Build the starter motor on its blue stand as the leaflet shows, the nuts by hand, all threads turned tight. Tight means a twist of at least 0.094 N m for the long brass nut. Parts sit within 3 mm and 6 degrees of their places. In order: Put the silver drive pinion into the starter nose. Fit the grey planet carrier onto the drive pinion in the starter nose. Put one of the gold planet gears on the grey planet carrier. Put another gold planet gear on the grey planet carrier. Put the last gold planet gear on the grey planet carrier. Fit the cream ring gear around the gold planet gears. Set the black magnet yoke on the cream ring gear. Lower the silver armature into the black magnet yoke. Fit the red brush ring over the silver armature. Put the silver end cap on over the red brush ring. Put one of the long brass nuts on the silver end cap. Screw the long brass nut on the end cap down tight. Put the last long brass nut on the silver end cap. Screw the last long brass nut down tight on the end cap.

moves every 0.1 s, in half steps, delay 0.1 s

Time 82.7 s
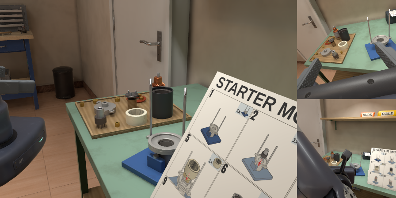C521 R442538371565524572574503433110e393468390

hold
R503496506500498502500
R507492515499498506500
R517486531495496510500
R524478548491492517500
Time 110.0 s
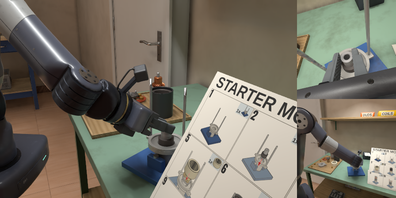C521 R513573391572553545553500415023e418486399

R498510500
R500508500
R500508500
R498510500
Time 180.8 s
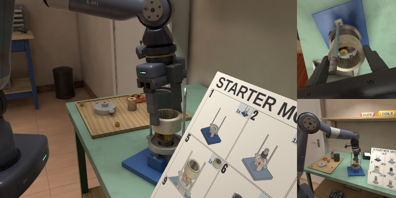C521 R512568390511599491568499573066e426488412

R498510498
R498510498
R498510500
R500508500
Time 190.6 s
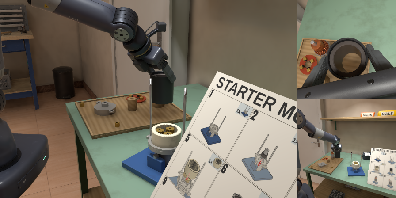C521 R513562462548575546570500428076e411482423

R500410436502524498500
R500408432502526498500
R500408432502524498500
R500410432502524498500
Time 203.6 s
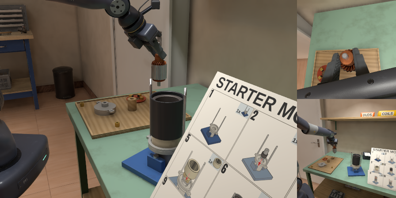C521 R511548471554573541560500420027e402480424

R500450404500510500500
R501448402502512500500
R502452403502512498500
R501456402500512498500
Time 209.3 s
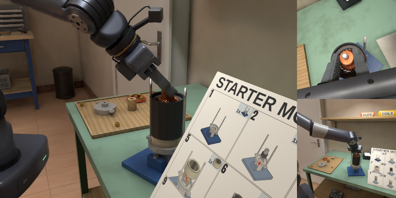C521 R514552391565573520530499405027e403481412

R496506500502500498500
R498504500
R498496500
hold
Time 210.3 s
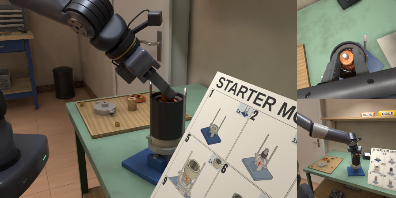C521 R514553391565573520530500405028e404481412

R498502500
R498500498
R492494497
R484484495
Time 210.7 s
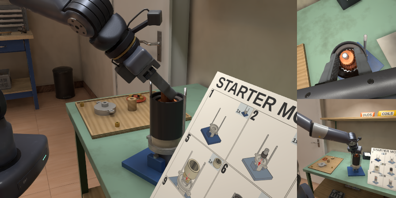C521 R513552391565573520530500405033e404481412

R477474494
R471468490
R469466491
R469466491
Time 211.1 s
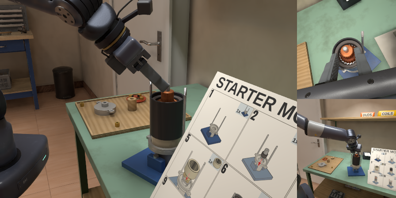C521 R508547389565573520530500405033e399480414

R471468490
R477474492
R486482495
R492490499
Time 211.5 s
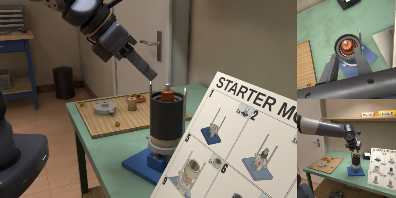C521 R503541388565573520530500404033e394479416

hold
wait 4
R500500498
hold
R500500500
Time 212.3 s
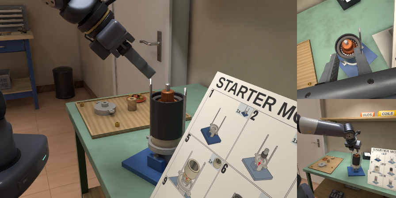C521 R502540387565573520530500405033e393479417

R500500500
hold
R500500502
R497500512500498500500
R494500529500494500504
R492498551500490500500
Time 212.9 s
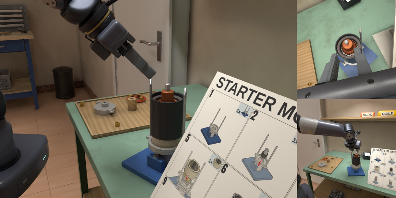C521 R502540388565573520530500405033e393479417

R490498571500486500504
R488498589500482500500
R487500602500478502504
R485500606500476502500
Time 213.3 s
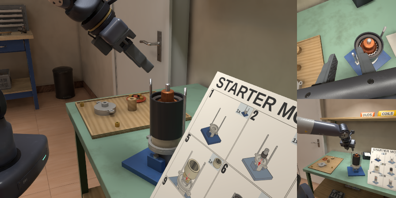C521 R500540403563573527540499408040e388479420

R485498606500476500504
R485500604500476500500
R485504604502476500504
R485512602502476500500
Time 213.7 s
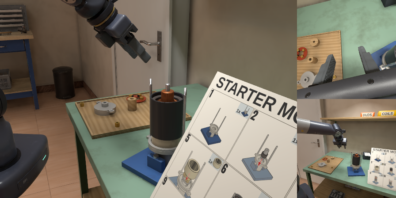C521 R497540429556574538557499418052e383479420

R486524594500478500504
R487540585500480502500
R487554583500482502504
R487562579502482500500
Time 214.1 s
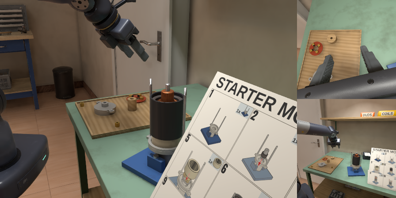C521 R494546447550574545568499427056e384479420

R489566577502482500504
R489566577500484500500
R489566577500484500504
R486566575502484500500
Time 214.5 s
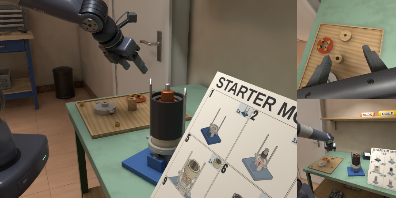C521 R491562467542574552578499437068e395479421

R488566575502484500504
R488564575500486500500
R488564573500488500500
R490558567500488500500
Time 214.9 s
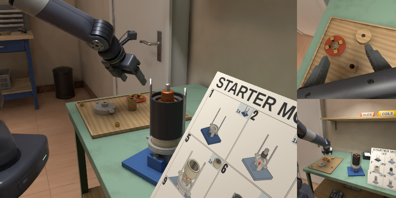C521 R489574482537574556584499445072e404481425

R491546555500490500504
R493532539502492500500
R496518522
R497508508
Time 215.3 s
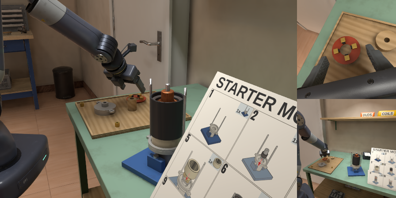C521 R487585494532574558588499452076e414484432

hold
R500498498500500500500
hold
hold
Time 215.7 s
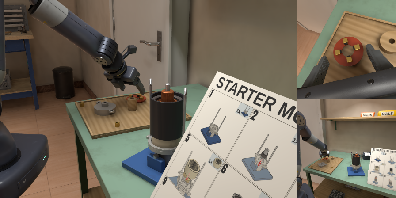C521 R487586495532574559588500452076e415484433

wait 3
R498498498
hold
hold
R500498498
R502502502
R505510506
R507520513
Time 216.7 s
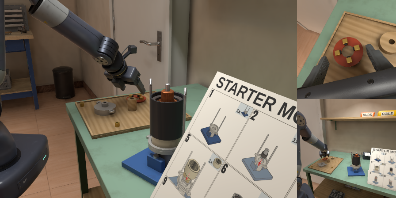C521 R487587496532574559588500452076e416484434

R510524519500500500495
R510524519
R507522515500500500493
R505514510
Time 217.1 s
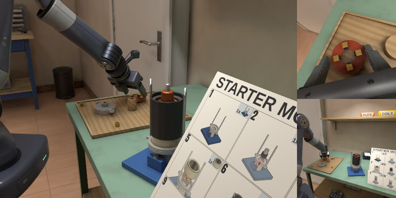C521 R489593500532575559588500452069e421487438

R502506504
hold
hold
R498498500500500500460
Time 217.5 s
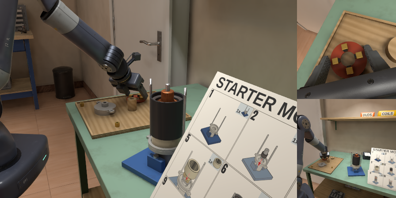C521 R490594501532575559588500452069e422488439

R498498500500500500460
R500498498500500500460
R500498498500500500490
R500498498500500500490
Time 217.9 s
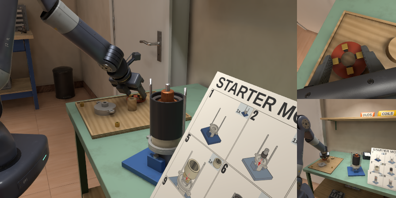C521 R490594501532575558588500452059e422488439

R498498498500500500490
hold
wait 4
R500492498
R500482498
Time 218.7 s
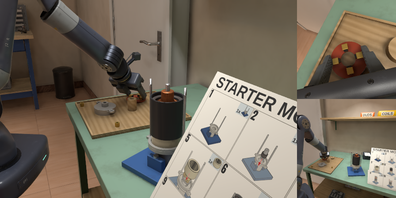C521 R490593501532575558588500452059e422487438

R500466496
R501454490
R504444474502506498500
R508442457502510500500
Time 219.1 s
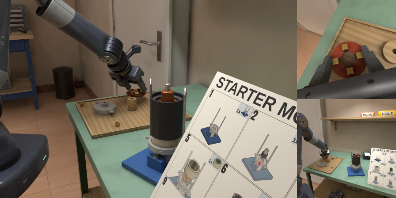C521 R490584499533574558587499451059e416485434

R512442435500516500500
R519444418500520500500
R520448408500524500500
R522450404500526500500
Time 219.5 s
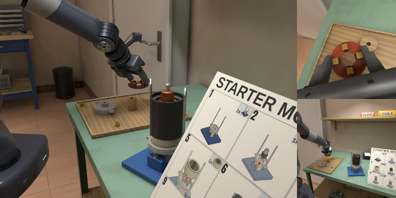C521 R494574485540574554581500441059e408482428

R520448404498526500500
R520448402498526500500
R522450402500528500500
R522450404500528500500
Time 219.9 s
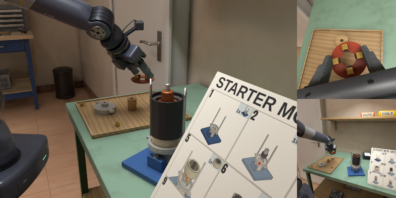C521 R499561461551574544566500425059e396479421

R522452402500528500500
R521454400500528500500
R521460398498530500500
R523462398498530500500
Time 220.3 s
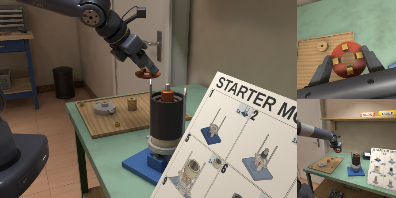C521 R503552443558574534551500414059e391479420

R523466396500530500500
R523468394500530500500
R521468396500528500500
R521468396500528500500
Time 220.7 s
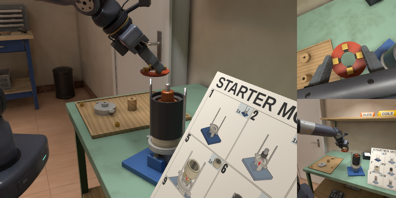C521 R508545420564574521531500405059e390479419

R521470394498528500500
R519474398498526500500
R517484414500522500500
R514500433500518500500
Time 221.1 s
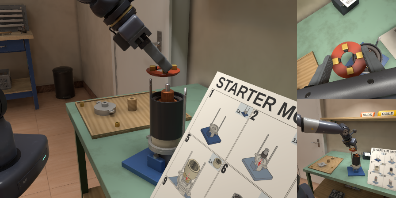C521 R512539398566575508511500401059e394479418

R508518457500512498500
R504528478
R501526490498502500500
R500520498
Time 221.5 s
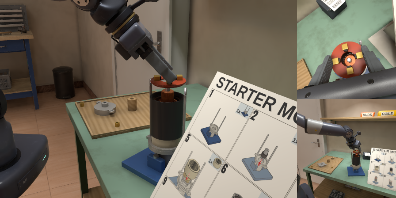C521 R514544390567574502504500400059e398480416

hold
R498502500
hold
hold
R500500500
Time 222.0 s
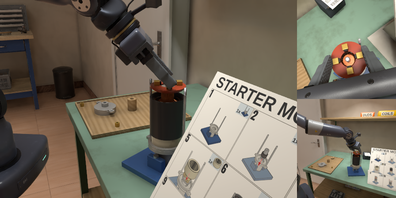C521 R514545390567575502504499400059e398480416

R498502500
R498506502500498500500
R498508500
R498510500
R498510500
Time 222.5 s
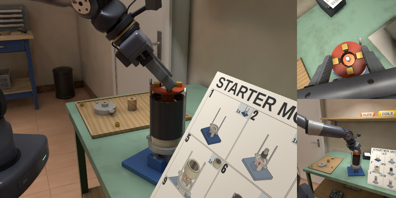C521 R514547390566575503505500400059e399480416

R500510500
R500510498
R498510498
R498510500
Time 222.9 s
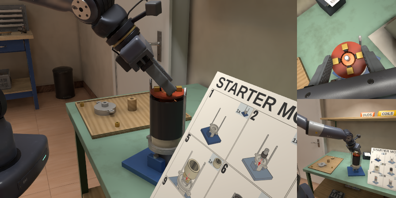C521 R514549390566575503505499400059e399480416

R500510500
R500510500
hold
R500500500
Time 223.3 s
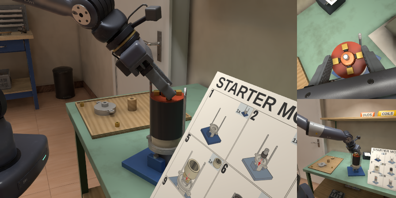C521 R514551390567575503505500400059e400480415

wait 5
R500500498500500500510
hold
hold
R498498500
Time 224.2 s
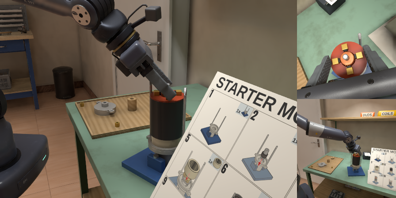C521 R514551390567575503505500400069e400480415

R496496500
R492490499
R484484499
R476472498
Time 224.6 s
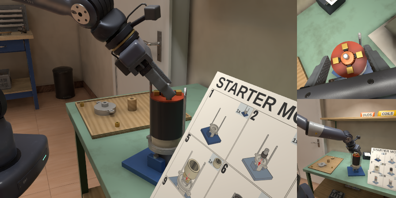C521 R513550390567575503505500400069e398480416

R472468498
R476474498
R484484499
R492492499
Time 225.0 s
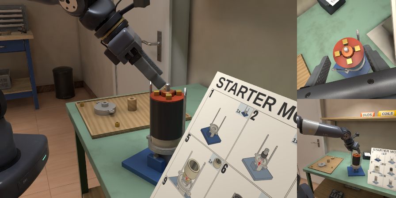C521 R508544390567574503504499400069e393479418

hold
hold
R501496508494490501500
R501492516484480503497
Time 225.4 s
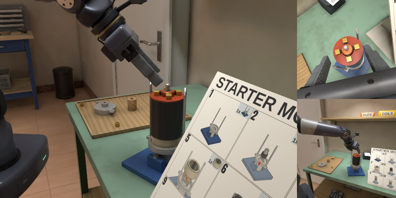C521 R507544390567575503505500400069e392479418

R505486530468464505500
R506482544454448506500
R505480556445436509500
R501482558441428509497
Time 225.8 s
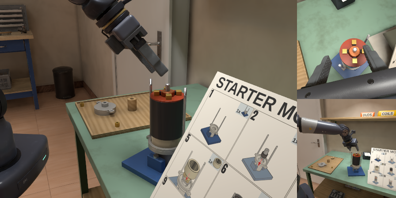C521 R508540398563578502536474411066e392479419

R493494557439424511500
R483506556441424511500
R472518553443424511500
R466528549443422511496
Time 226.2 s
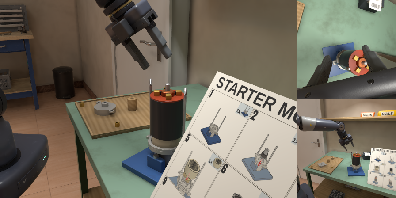C521 R506540409556583499574449455063e391479419

R462534549443422513500
R462534549445420515500
R462534549445420515500
R462534549445418515496
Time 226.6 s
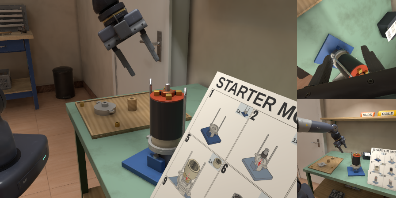C521 R498547421550586493582455535059e386479419

R462532549447418517500
R462532547447418519500
R464532547449418518500
R462534549449416518497
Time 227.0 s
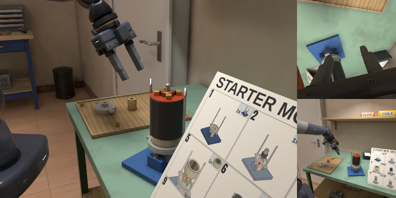C521 R490554432545588486545490589055e385479419

R464534547449416518500
R464532547450416520500
R464532549448414523500
R464530547450416522496
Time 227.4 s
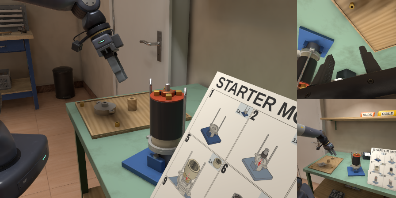C521 R483561441544588481491526596052e386479419

R464532547450416522500
R464532547450416522500
R464532549448414525500
R466532549448416525496
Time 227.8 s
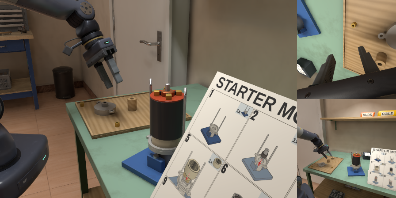C521 R475568452544586474433551554048e390479421

R466532549448416525500
R466532547446416525500
R466530547444416527500
R466530549446420527496
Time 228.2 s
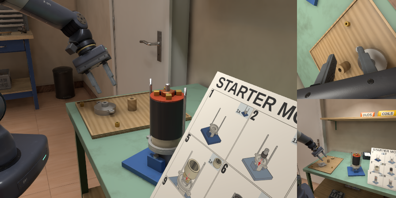C521 R466576464548582467413540473044e396480430

R470528545450428524500
R473524536456438520500
R480516526467454515500
R489510515481472510500
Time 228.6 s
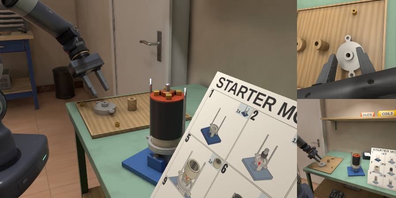C521 R461581473552578464433511427040e398481438

R495504506490486505500
R498500500498496502500
hold
hold
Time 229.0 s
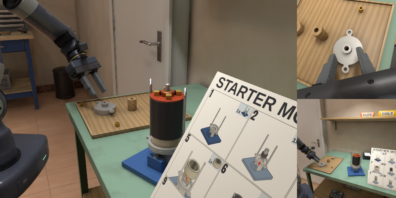C521 R459582475553577464443500418040e399482440

R504506496
R509512493
R515520489
R519526484500500500495
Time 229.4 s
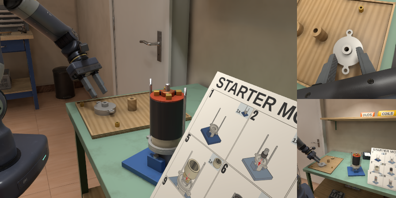C521 R461584474553577464443500418040e400482441

R519526484
R515522487
R511516491
R505510494
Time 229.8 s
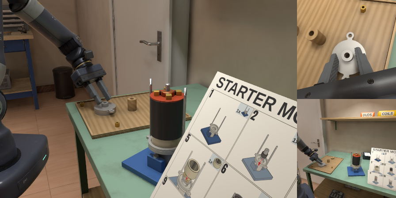C521 R464589472553577464443500418035e403483443

R502502496
R500498498500502500497
R500498498
R500500498500500500468
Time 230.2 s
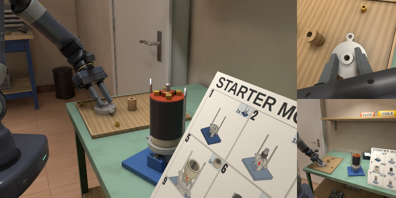C521 R465590471552577463442500418032e404484444

hold
hold
hold
hold
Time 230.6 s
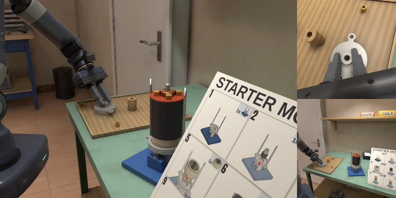C521 R465590471553577463443500418022e404484444

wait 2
R500490498
R500480498
R502466496
R503452492
R514440481
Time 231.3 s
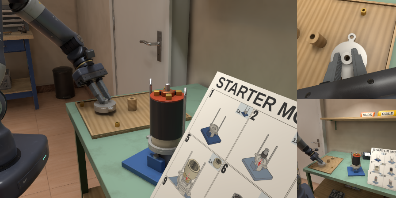C521 R465585471552577463443500418022e401482440

R527434468
R542434452500498500500
R553434441500496498500
R559434435500496498500
